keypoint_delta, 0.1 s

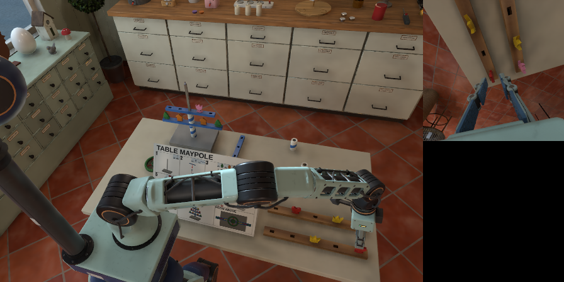R 420 966 439, 19 98 -8, 36 0 93, 35. Base. Camera 1065, -6 72 69, 100 8 0

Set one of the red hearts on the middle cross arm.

R509532487505500502499500504 B500500500
